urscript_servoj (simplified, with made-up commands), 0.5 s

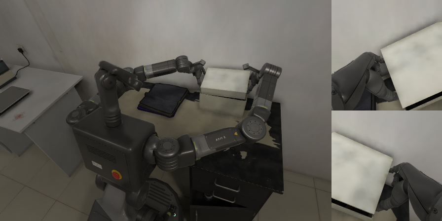R joints 100 52 -63 54 90 -66 0, 698 -422 190, 8 27 -96, 99 6 10, 69, tips 13 -9 123, 16 108 123, 7 44 74, -10 40 66, -21 39 59. L joints 108 -5 -84 55 58 -63 77, 688 -154 178, 11 -34 -93, -99 -7 -10, 67, tips 15 8 123, 15 -105 124, 6 -43 74, -10 -40 66, -22 -39 60. Torso joints 150. Base. Camera -242 -440 870, 61 38 -70, 44 -89 -10
right: servoj([1.7405, 0.9026, -1.1067, 0.9436, 1.5686, -1.1596, -0.0080])
right: rq_move(70)
right: set_thumb([0.013, -0.009, 0.123])
right: set_index([0.016, 0.108, 0.123])
right: set_middle([0.007, 0.044, 0.074])
right: set_ring([-0.010, 0.040, 0.066])
right: set_little([-0.021, 0.039, 0.059])
left: servoj([1.8766, -0.0892, -1.4695, 0.9662, 1.0126, -1.1021, 1.3380])
left: rq_move(77)
left: set_thumb([0.015, 0.008, 0.123])
left: set_index([0.015, -0.105, 0.124])
left: set_middle([0.006, -0.043, 0.074])
left: set_ring([-0.010, -0.040, 0.066])
left: set_little([-0.022, -0.039, 0.060])
set_torso([0.150])
set_base([0.000, 0.000, 0.0000])

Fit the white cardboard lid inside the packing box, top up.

right: servoj([1.7032, 0.9068, -1.0863, 0.9244, 1.6098, -1.1546, -0.0327])
right: rq_move(72)
right: set_thumb([0.018, -0.008, 0.123])
right: set_index([0.016, 0.111, 0.121])
right: set_middle([0.007, 0.044, 0.073])
right: set_ring([-0.010, 0.041, 0.066])
left: servoj([1.8836, -0.1222, -1.4775, 0.9431, 1.0137, -1.1311, 1.3283])
left: rq_move(75)
left: set_thumb([0.019, 0.008, 0.123])
left: set_index([0.017, -0.109, 0.122])
left: set_little([-0.021, -0.039, 0.059])
set_base([0.000, 0.000, -0.0003])
